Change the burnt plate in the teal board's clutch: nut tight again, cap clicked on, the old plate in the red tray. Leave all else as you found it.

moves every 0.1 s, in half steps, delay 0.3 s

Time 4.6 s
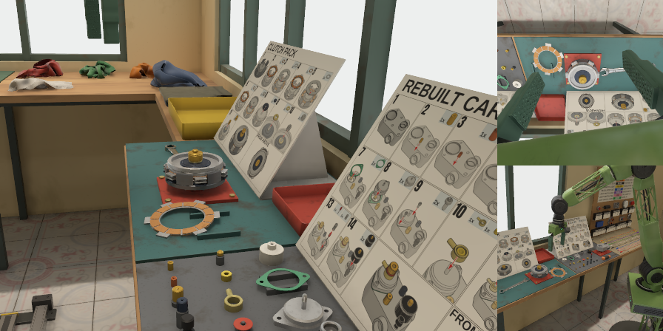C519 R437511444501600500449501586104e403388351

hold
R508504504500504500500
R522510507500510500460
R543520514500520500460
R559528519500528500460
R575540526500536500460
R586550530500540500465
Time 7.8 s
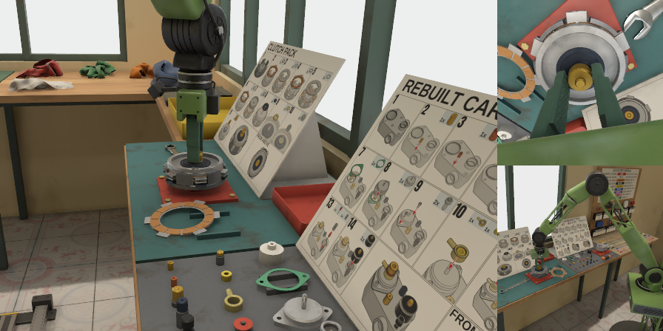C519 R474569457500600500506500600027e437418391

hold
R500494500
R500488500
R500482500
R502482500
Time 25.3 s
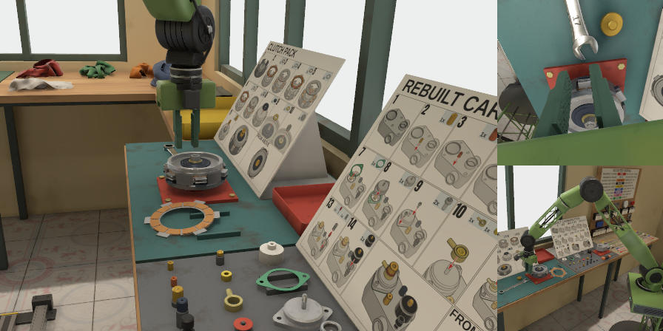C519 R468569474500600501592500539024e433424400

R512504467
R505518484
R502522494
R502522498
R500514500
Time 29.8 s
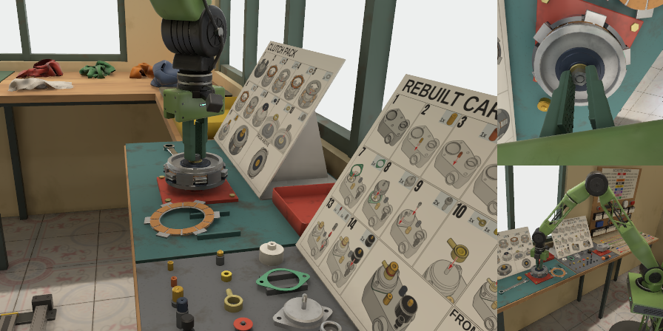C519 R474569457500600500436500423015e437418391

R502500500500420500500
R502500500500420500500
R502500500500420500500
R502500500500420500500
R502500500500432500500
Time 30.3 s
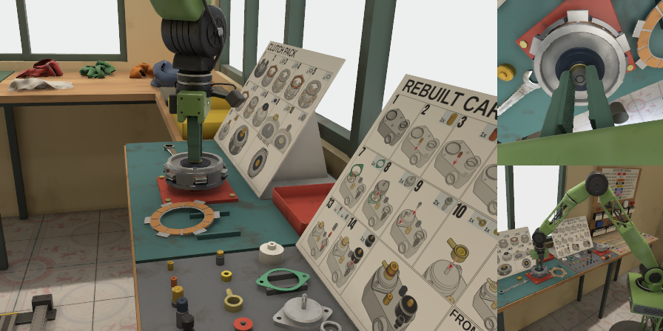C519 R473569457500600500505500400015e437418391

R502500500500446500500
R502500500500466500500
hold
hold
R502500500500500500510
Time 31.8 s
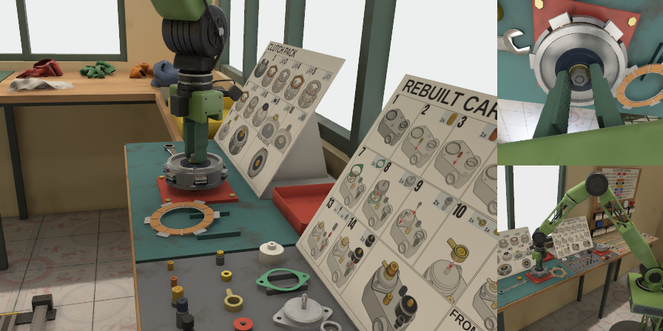C519 R474569456500600500561500421025e437418391

R500500500500582500500
R500500500500582500500
R500500500500582500500
R500500500500582500500
R500500500500582500500
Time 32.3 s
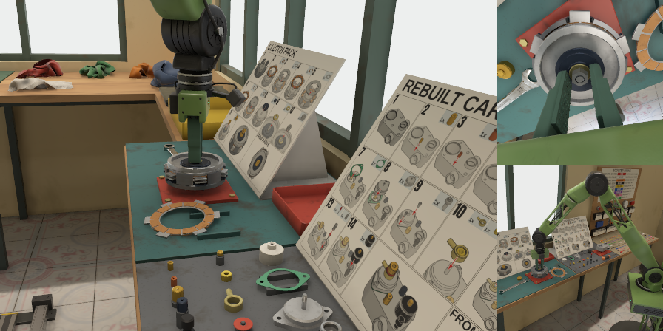C519 R474569456500600500493500400025e437418391

R500500500500582500500
R500500500500582500500
R500500500500582500500
R500500500500582500500
R500500500500582500500
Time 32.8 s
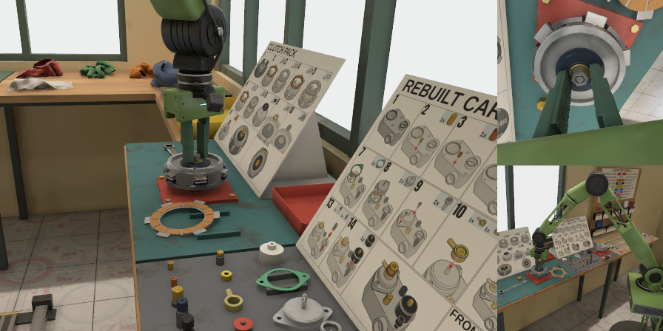C519 R474569457500600500426500433025e437418391

R500500500500582502500
R500500500500582502500
R500500500500582500500
R500500502500582500500
R500500500500582500500
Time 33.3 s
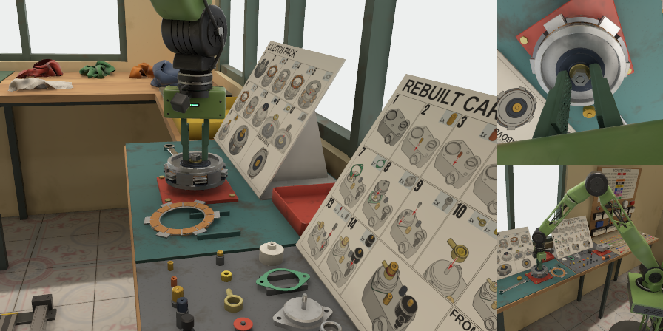C519 R474569457500600500400500503025e437418391

R500500500500582500500
R500500500500582500500
R500500500500582500500
R500500500500582500500
R500500500500582500500
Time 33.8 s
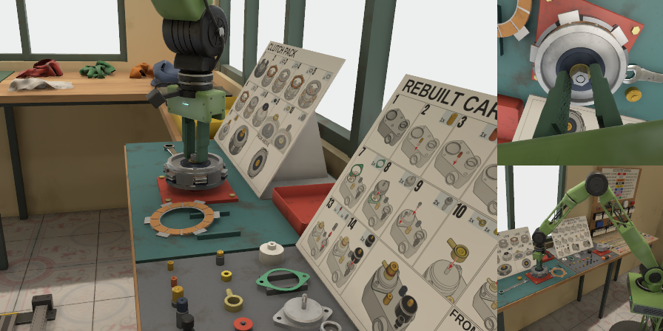C519 R474569457500600500430500571025e437418391

R500500500500582500500
R500500500500582500500
R500500500500580500500
R500500500500582500500
R500500500500582500500
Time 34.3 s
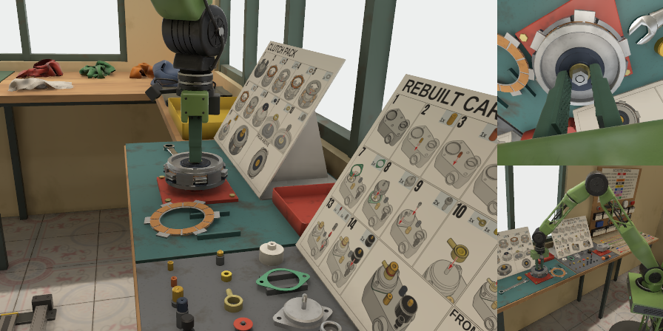C519 R474569457500600500499500600025e437418391

R500500500500582500500
R500500500500582500500
R500500500500582500500
R500500500500570500500
R500500500500556500500
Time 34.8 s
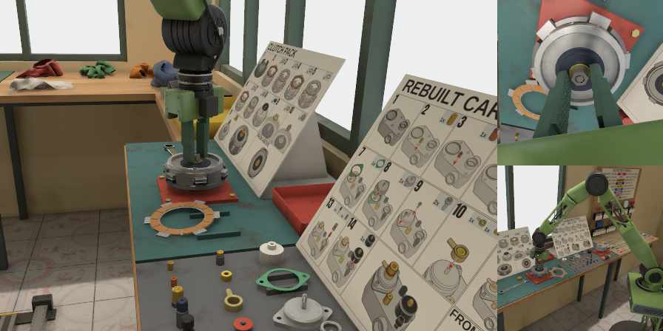C519 R474569457500600500568500573025e437418391

R500500500500534500500
hold
R500500500500502500500
R500500500500500500475
hold
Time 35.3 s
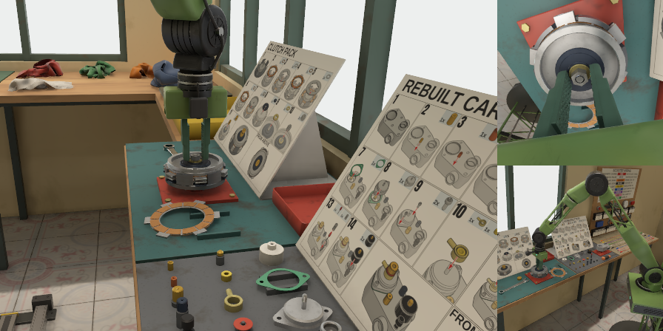C519 R474569457500600500597500525025e437418391

hold
hold
hold
hold
hold
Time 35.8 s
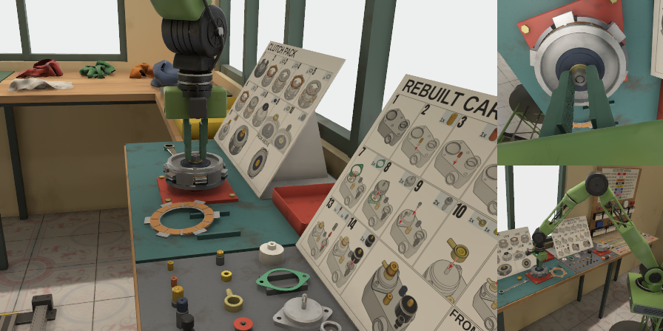C519 R474569457500600500597500524016e437418391

R500500500500486500500
R500500500500468500500
R500500500500448500500
R500500500500430500500
R500500500500420500500
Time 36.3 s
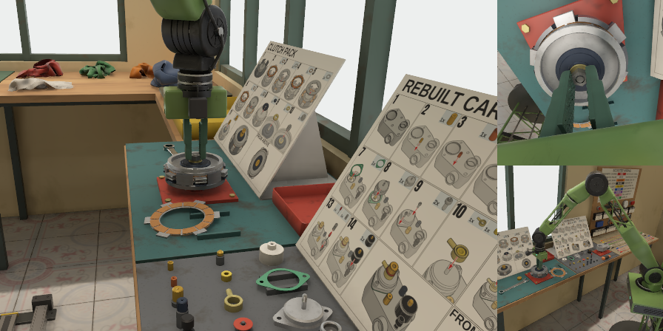C519 R474569457500600500596500527015e437418391

R500500500500418500500
R500500500500418500500
R500500500500418500500
R500500500500418500500
R500500500500418500500
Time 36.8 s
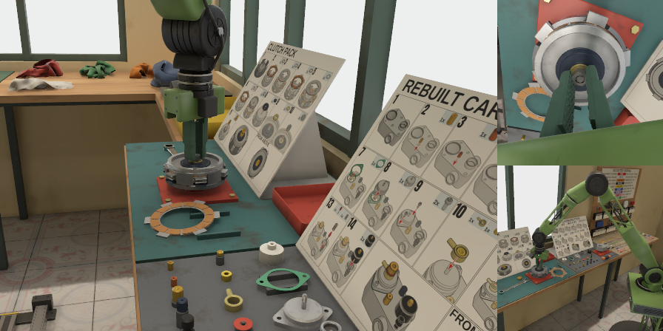C519 R474569457500600500561500579015e437418391

R500500500500418500500
R500500500500418500500
R500500500500418500500
R500500500500418500500
R500500500500418500500
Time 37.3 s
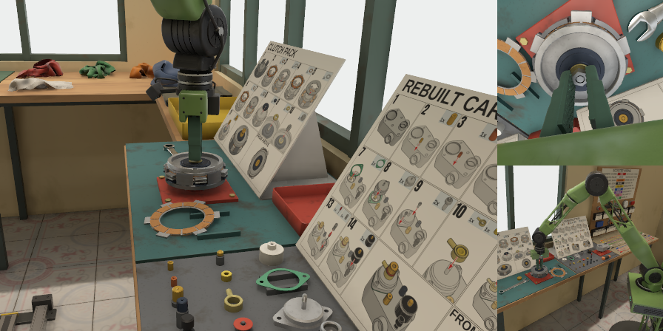C519 R474569457500600500490500599015e437418391

R500500500500418500500
R500500500500418500500
R500500500500418500500
R500500500500418500500
R500500500500418500500
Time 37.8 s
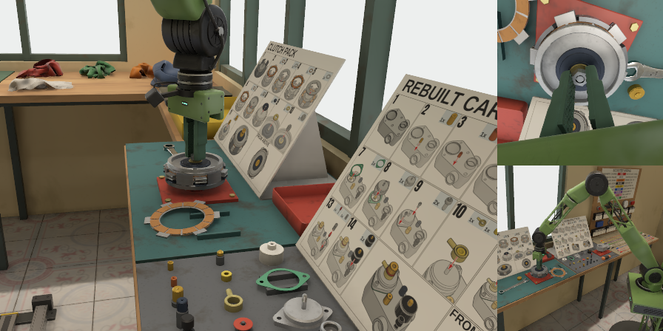C519 R474569457500600500429500570015e437418391

R500500500500418500500
R500500500500418500500
R500500500500418500500
R500500500500418500500
R500500500500418500500
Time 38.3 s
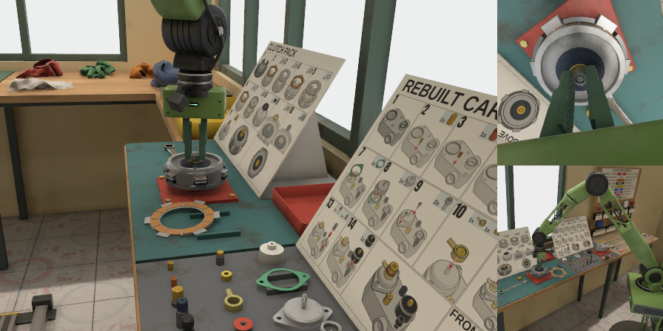C519 R474569457500600500400500494015e437418391

R500500500500418500500
R500500500500418500500
R500500500500418500500
R500500500500418500500
R500500500500418500500
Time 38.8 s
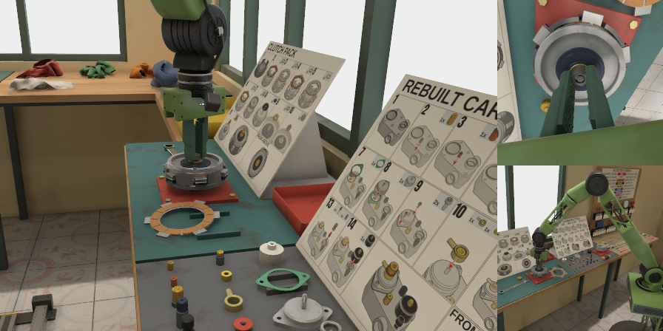C519 R474569457500600500432500426015e437418391

R500500500500418500500
R500500500500418500500
R500500500500418500500
R500500500500418500500
R500500500500428500500
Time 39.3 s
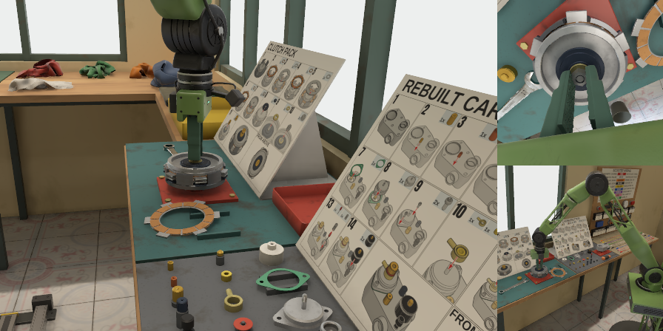C519 R474569457500600500502500400015e437418391

R500500500500444500500
R500500500500466500500
hold
hold
R500500500500500500510
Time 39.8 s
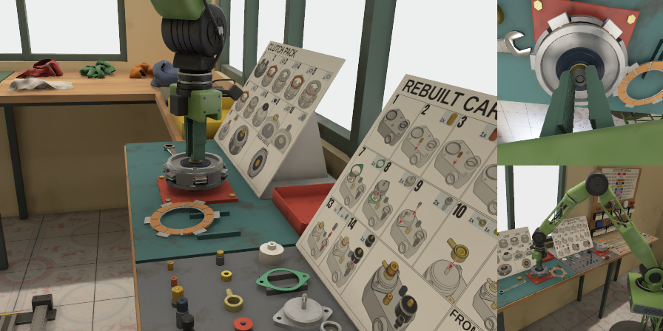C519 R474569457500600500565500424015e437418391

R500500500500500500509
hold
hold
hold
R500500500500514500500
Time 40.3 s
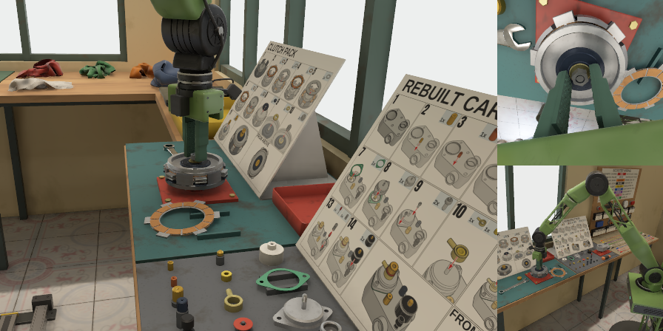C519 R474569457500600500569500428024e437418391

R500500500500532500500
R500500500500552500500
R500500500500570500500
R500500500500580500500
R500500500500582500500
